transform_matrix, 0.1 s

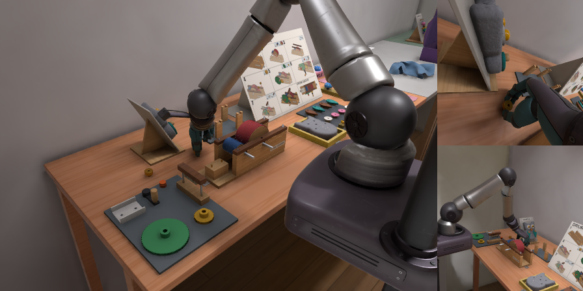R 561 -48 10, 0 0 -100, 71 -70 0, 18, tips 15 31 124, 24 64 125, 7 63 125, -10 40 65, -21 39 59. Base. Camera -58 584 556, 55 -66 -52, -77 -64 0
matrix: 0.705 0.710 -0.002 0.561 0.710 -0.705 0.001 -0.048 -0.001 -0.002 -1.000 0.010; gripper: 0.018; thumb: 0.015 0.031 0.124; index: 0.024 0.064 0.125; middle: 0.007 0.063 0.125; ring: -0.010 0.040 0.065; little: -0.021 0.039 0.059
base: 0.000 0.000 0.000

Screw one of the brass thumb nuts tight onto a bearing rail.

matrix: 0.698 0.716 0.012 0.560 0.716 -0.698 -0.004 -0.049 0.006 0.012 -1.000 0.037; gripper: 0.002; thumb: 0.017 0.049 0.119; index: 0.022 0.055 0.123; middle: 0.006 0.056 0.122; ring: -0.010 0.040 0.062; little: -0.021 0.039 0.056
